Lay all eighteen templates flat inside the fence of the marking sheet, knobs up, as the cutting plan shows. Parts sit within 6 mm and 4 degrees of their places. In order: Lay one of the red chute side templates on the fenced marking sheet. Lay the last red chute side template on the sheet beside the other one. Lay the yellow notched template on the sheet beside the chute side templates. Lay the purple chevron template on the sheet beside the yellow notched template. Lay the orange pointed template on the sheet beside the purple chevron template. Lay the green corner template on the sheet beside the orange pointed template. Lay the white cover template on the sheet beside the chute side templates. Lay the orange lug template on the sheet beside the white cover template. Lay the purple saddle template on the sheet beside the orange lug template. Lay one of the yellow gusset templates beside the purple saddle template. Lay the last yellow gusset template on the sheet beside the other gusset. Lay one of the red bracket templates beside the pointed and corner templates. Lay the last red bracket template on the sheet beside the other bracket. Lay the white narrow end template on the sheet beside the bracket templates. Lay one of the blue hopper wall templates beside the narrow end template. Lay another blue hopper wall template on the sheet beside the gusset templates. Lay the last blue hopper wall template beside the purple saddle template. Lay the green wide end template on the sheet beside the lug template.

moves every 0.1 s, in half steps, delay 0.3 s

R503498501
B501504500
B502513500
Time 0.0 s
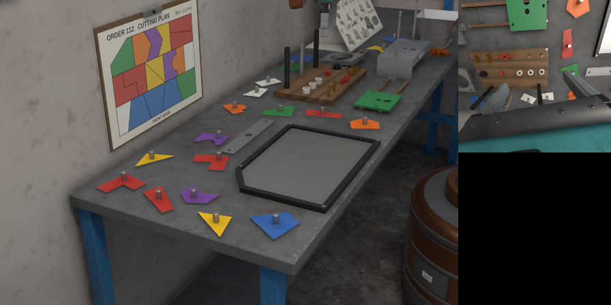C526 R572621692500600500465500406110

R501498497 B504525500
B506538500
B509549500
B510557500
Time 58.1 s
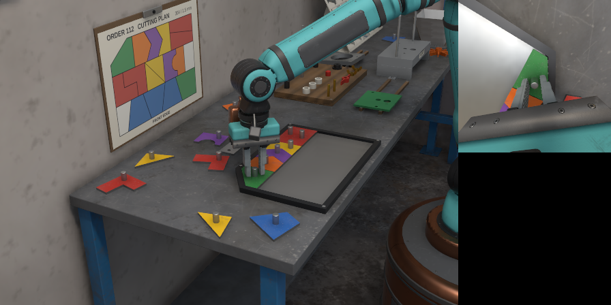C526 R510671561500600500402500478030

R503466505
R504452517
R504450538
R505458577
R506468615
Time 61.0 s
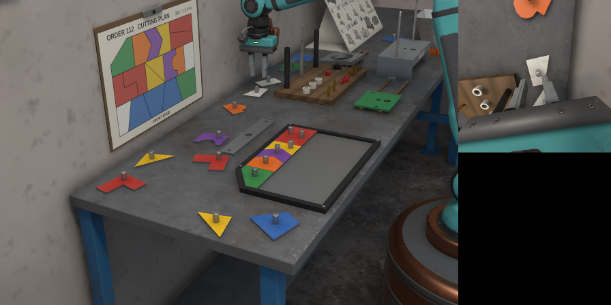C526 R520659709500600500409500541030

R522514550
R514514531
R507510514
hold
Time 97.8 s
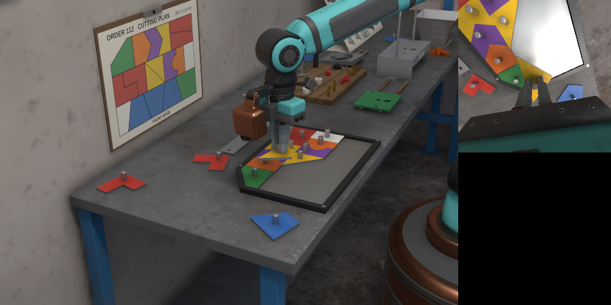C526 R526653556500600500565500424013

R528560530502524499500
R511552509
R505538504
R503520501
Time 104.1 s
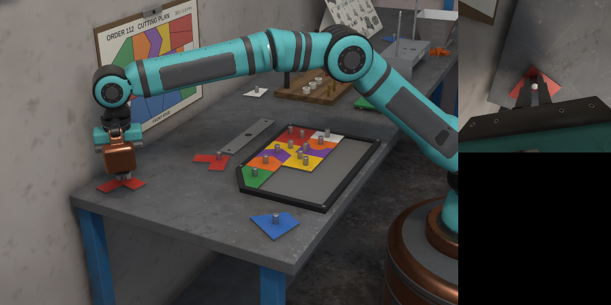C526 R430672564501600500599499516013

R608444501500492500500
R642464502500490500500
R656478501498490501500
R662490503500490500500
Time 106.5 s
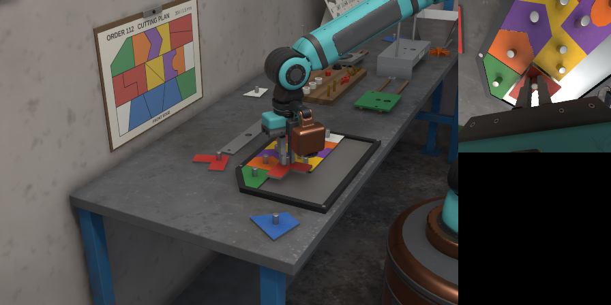C526 R529667565500600500593499537013

R501516502
R501510504
R499506506
R501502504
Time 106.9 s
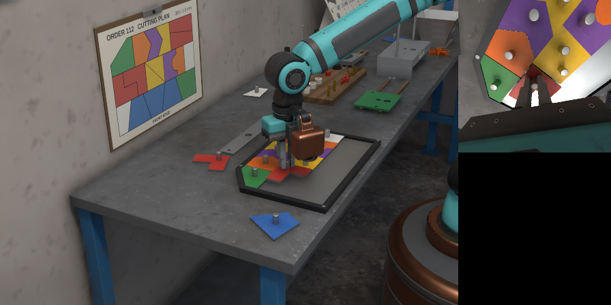C526 R529670566500600500593500536013

hold
hold
hold
R501496502500500500517
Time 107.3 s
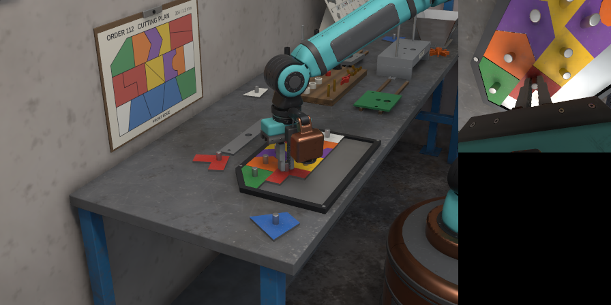C526 R529671566500600500593500536013

hold
hold
R503498501
R503490501
R503474501
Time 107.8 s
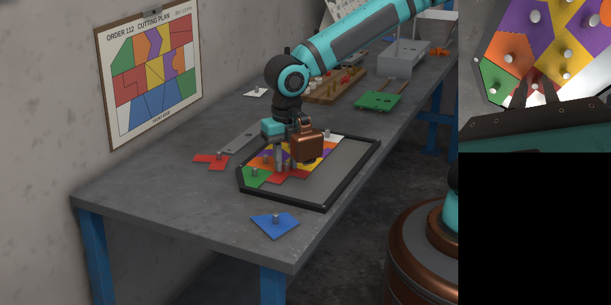C526 R529671566500600500593500536030

R496458505500498500500
R485446510500492500500
R458448524500482500500
R426458541500470500500
R396472557500460500500
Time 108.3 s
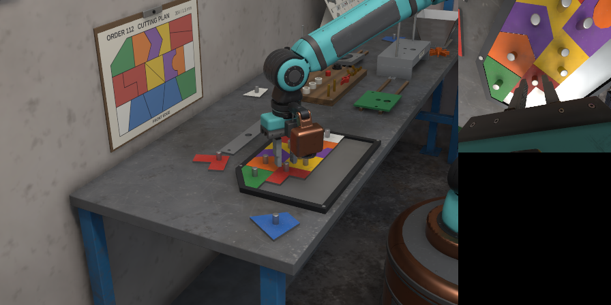C526 R528665567500600500593500537030

R378486567500454500500
R380494566501454502500
R389500562501458502500
R407502552501466502500
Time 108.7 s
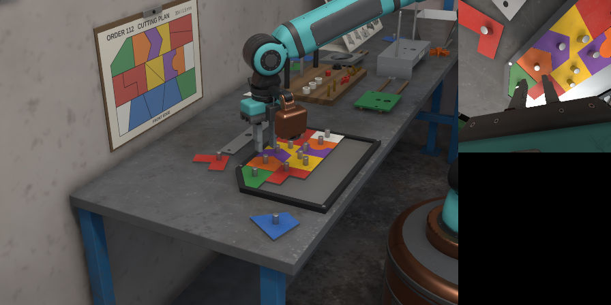C526 R514660574500600500584500554030

R426506541501476502500
R448510531501486502500
R468514520
R482512512
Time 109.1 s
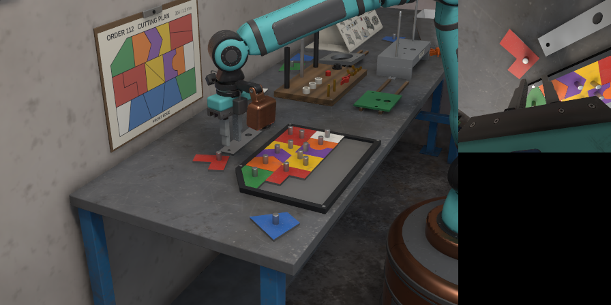C526 R494660584501600500569500573030

hold
R498500501500500500500
hold
hold
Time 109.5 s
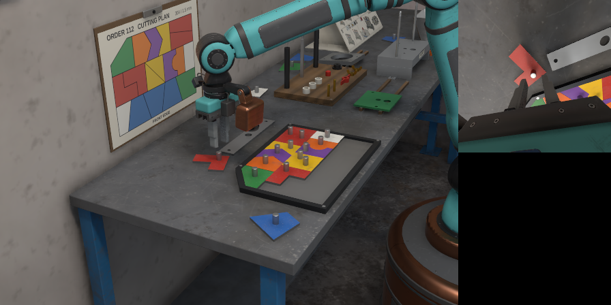C526 R488663587500600500565500576030

hold
R501514502
R500532500
R500546500
R502546499
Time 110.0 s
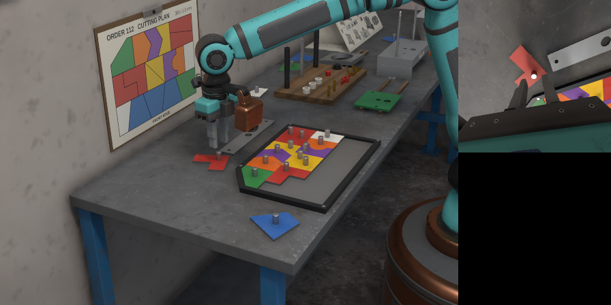C526 R488663587500600500565500576030

R503532501
R503516501500500500470
hold
hold
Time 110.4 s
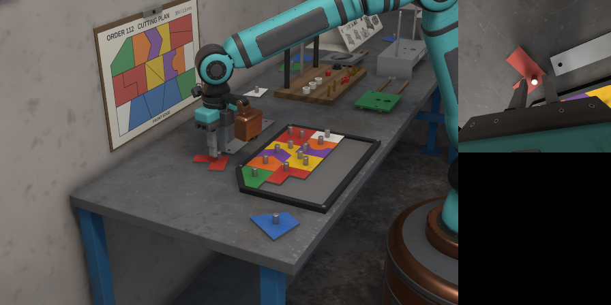C526 R488670587500600500565500576030

hold
R501496502
R501482502
R503462501500504500500
R507430495499520503500
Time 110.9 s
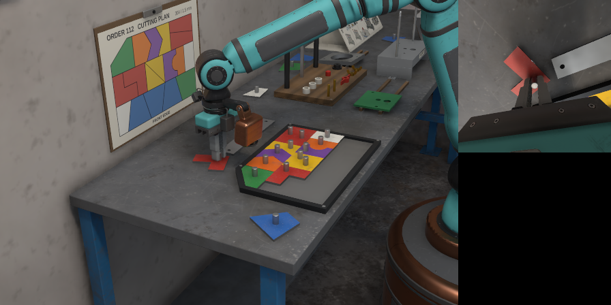C526 R488673587500600500565500576013

R515408487499540503500
R529404468500564500500
R545416449500582500500
R557438431500592500500
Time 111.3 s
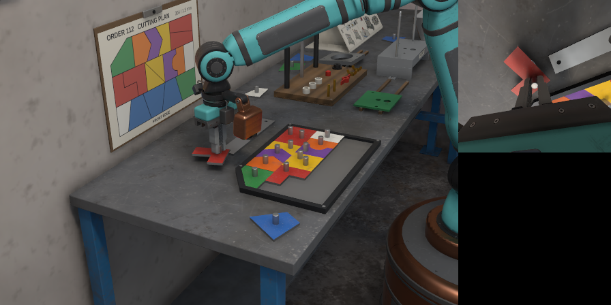C526 R488665586500600500570500571013

R569456424498594501500
R574476417498594501500
R576486416498594501500
R576494413500596500500
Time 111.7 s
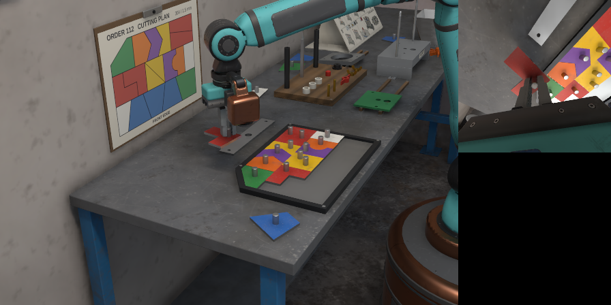C526 R496652577500600501596500529013

R575500415500596500500
R575508415498596501500
R573516416498594501500
R569532424498588501500
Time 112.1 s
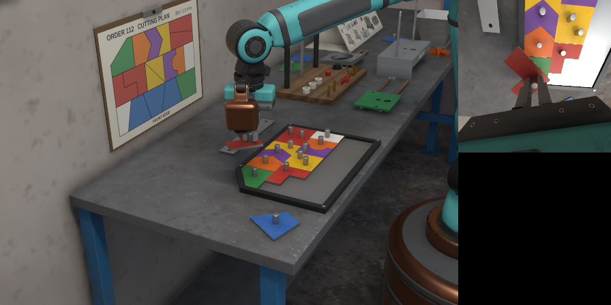C526 R509650562500600501596500471013

R559546435499576498500
R541558457500552500500
R523560477500528500500
R509550492
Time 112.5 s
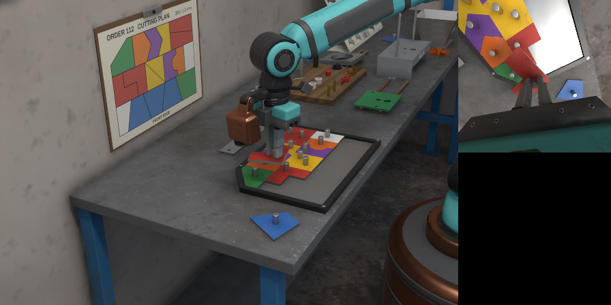C526 R523656546500600500561500420013

R504536499
hold
hold
R501498502
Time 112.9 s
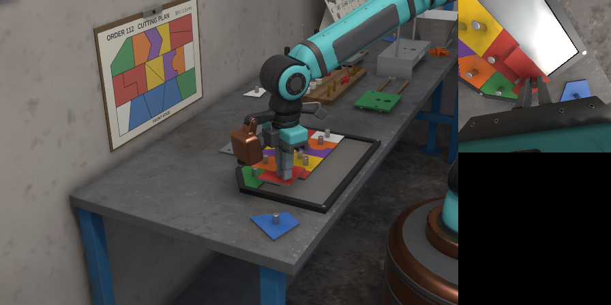C526 R526666543500600501550500414013

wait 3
R502504499
R500514500
R500520500
R501518502
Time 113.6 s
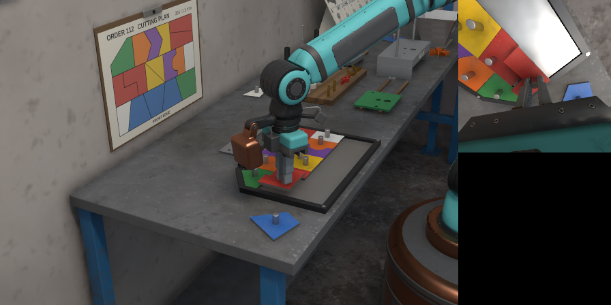C526 R526667543500600501550500414013

R499512503
R498506504
hold
hold
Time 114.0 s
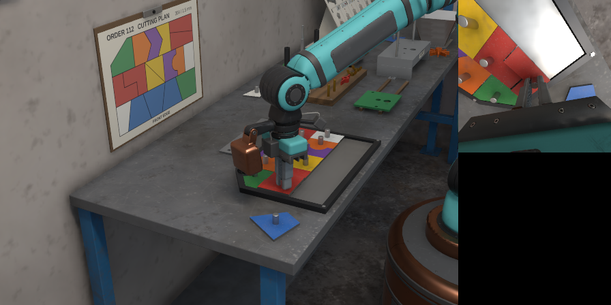C526 R525670543500600501550500414013

hold
R501498502498500501517
hold
hold
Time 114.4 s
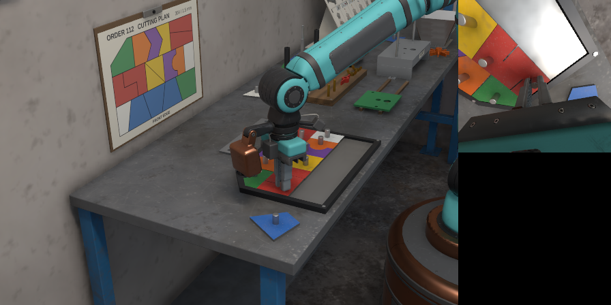C526 R525671543500600500550500414013

hold
R503488501
R503472501
R502454511
R501446526500498500500
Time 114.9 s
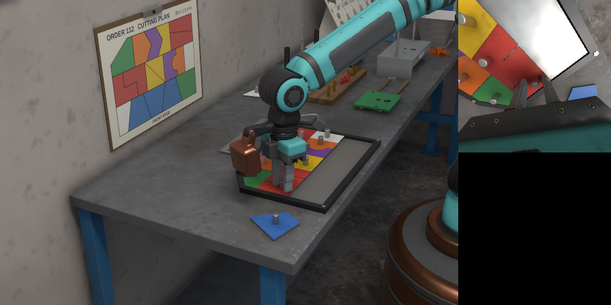C526 R525671544500600500550500414030

R500448560500496500500
R499458600500492500500
R498472635500488500500
R498484652500486500500
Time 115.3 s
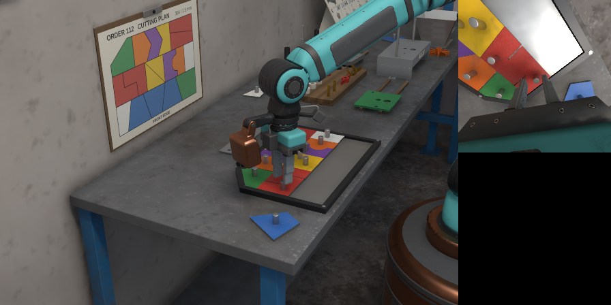C526 R525665545500600500551500414030

R497492658500486500500
R498496659503486501500
R496498660503484501500
R496498660503484501500
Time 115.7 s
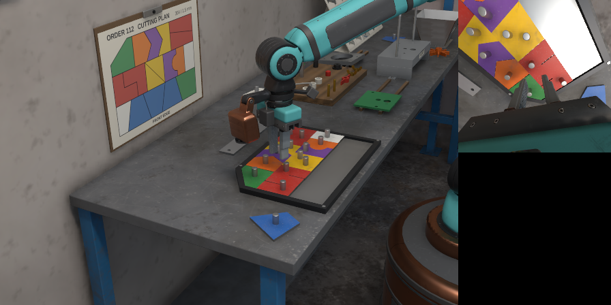C526 R524660566500600499556499417030

R496498660502486499500
R496498660503486501500
R496498660501486502500
R496498660501484502500
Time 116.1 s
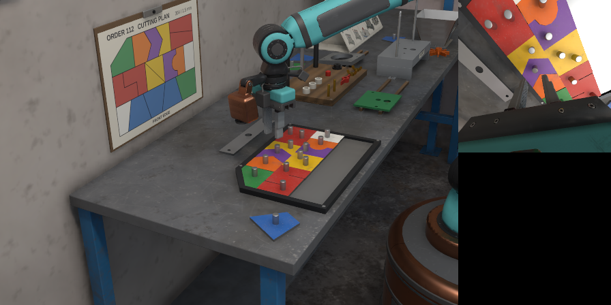C526 R523660594500600499563499423030

R496498660501486502500
R496498660503486501500
R496498660502486499500
R496498660502484499500
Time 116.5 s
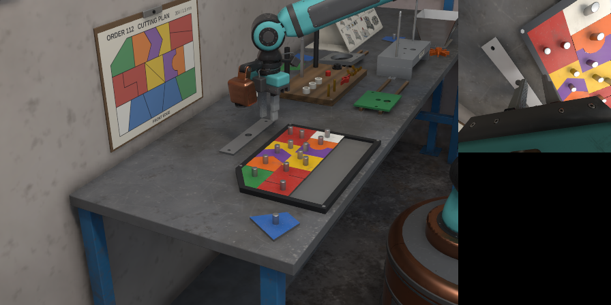C526 R521660622500600499570499429030

R495498662502484499500
R496498660503486501500
R496500660503486501500
R496500660503486501500
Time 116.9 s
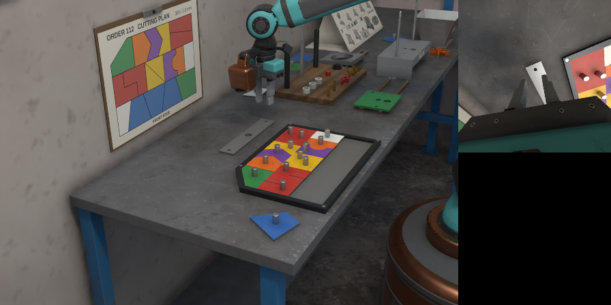C526 R520659650500600499576499435030

R496500656503486501500
R495502644502486499500
R497506623502488499500
R498508599
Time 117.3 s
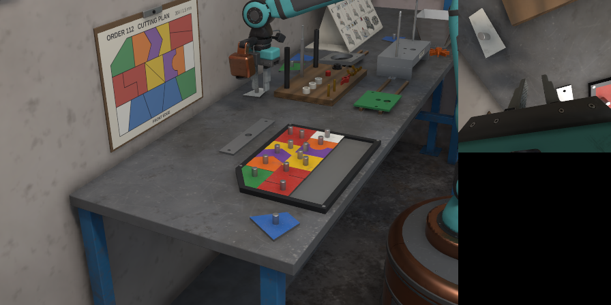C526 R519660678500600499582500442030

R498512572503496501500
R499514547
R499512527
hold
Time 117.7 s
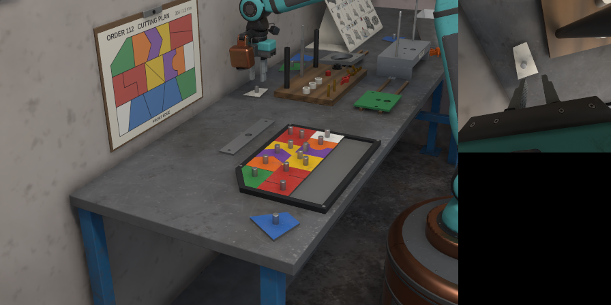C526 R518661701500600499586499448030

hold
hold
hold
hold
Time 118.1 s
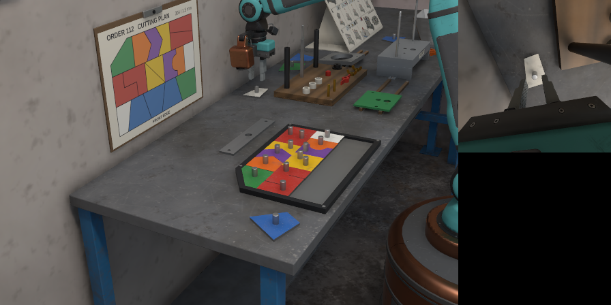C526 R518663708500600500586500449030

R501498497
R499498496
hold
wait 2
R500516500
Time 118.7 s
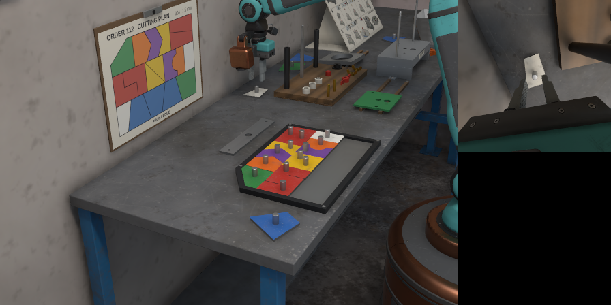C526 R517663708500600500586500449030

R499532498
R499546498
R501544497
R502534499
R502518499500500500470
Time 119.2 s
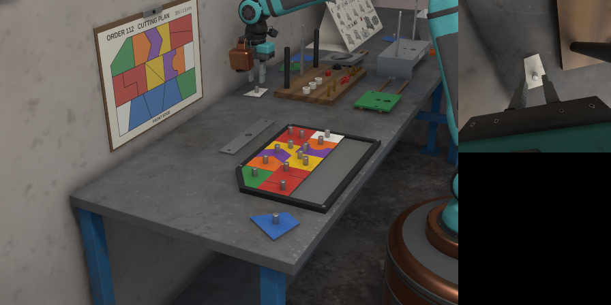C526 R517666708500600500586500449030

hold
hold
R502498499
R502496499
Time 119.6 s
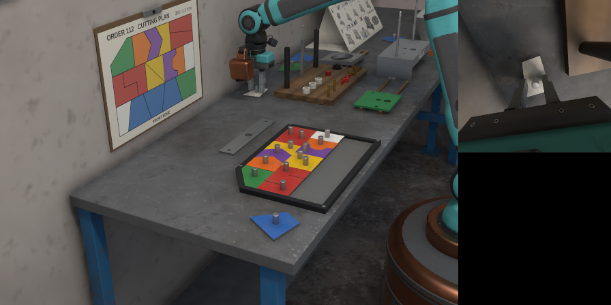C526 R517673708500600500586500449022

R502482499
R502462496
R503442491500504500500
R504432478500508500500
R506436442500518500500
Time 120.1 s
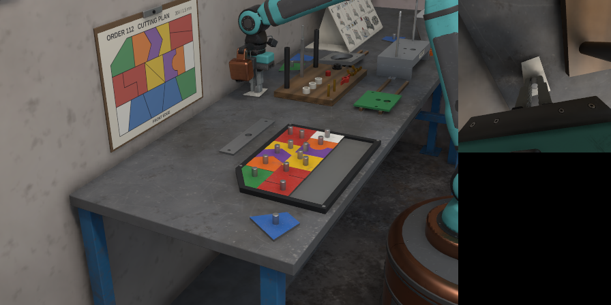C526 R517672708500600500586500449013

R510448406500528500500
R514462372500538500500
R517478355500542500500
R518488349498542501500
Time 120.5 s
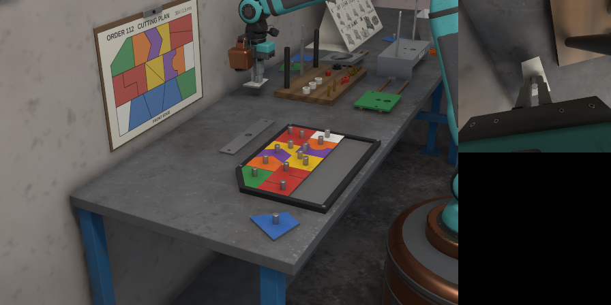C526 R518662704500600500583500445013

R518494347498542501500
R520498345498542501500
R520498345500544500500
R518498347498544501500
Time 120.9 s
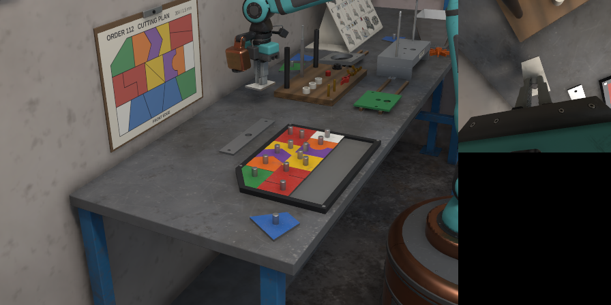C526 R520657680500600500567500426013

R518498347498544501500
R518498347498542501500
R518498347498542501500
R518498347498542501500
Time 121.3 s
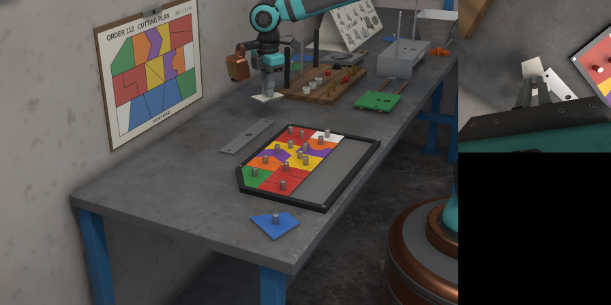C526 R524657650500600501542500409013

R518498347497544499500
R518498347497544499500
R518498347497544499500
R518498347500542500500
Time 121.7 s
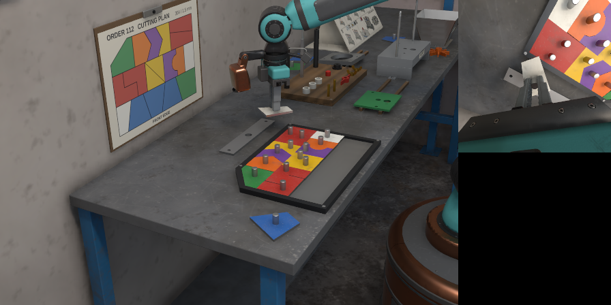C526 R527657626500600501521501402013

R518498347500542500500
R518498347498542501500
R518498347497544499500
R518498347497544499500
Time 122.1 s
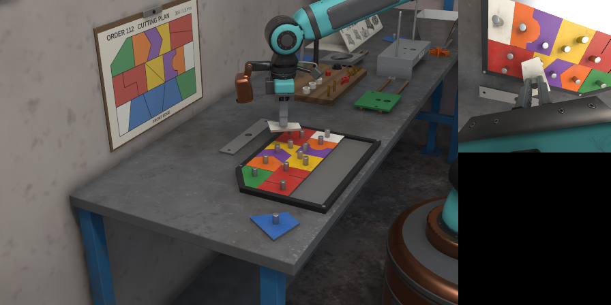C526 R530657599500600501494501400013

R518498347497544499500
R518500349498542501500
R518502354498540501500
R515508371500534500500
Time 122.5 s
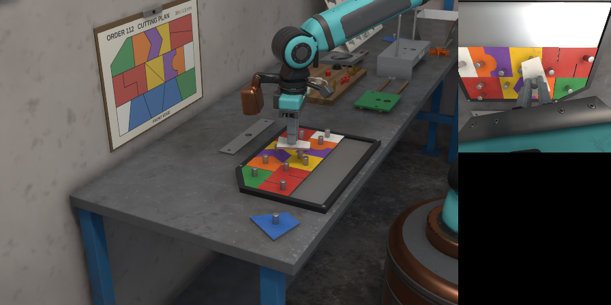C526 R534657572500600501467501406013

R514516393499526498500
R509526428
R505534458497506499500
R502536482
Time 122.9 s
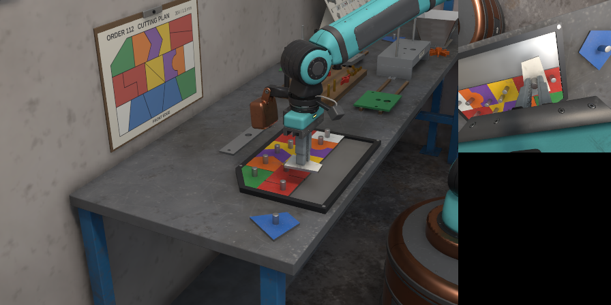C526 R537658546500600501445500416013

R501530494
R503518501
hold
hold
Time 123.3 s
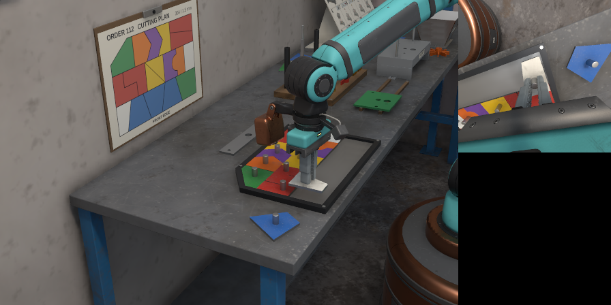C526 R538664536500600500440500420013

hold
hold
hold
hold
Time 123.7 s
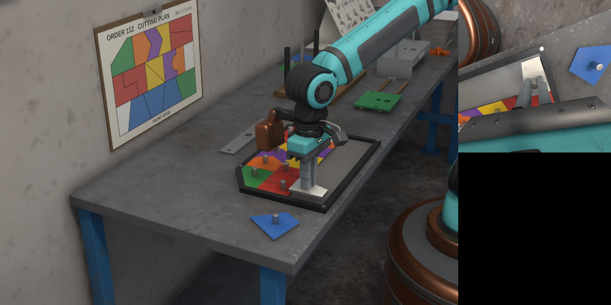C526 R538667536500600500440500420013

R502496503
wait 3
R503508501
R503518501
R503522501
R503518501
